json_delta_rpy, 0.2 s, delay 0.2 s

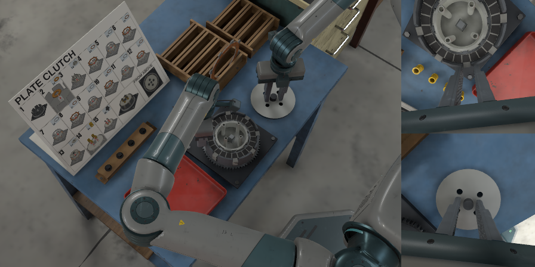R 514 -179 805, 0 0 -100, -70 -71 0, 32. L 582 89 849, 0 0 -100, -72 69 0, 22. Camera 191 574 2140, 28 -34 -90, -77 -63 0

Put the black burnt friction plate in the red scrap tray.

{"right": {"position": {"x": 0.1, "y": 0.2, "z": 13.1}}, "left": {"position": {"x": 0.3, "y": -1.2, "z": 0.0}, "grip": 0.08}}
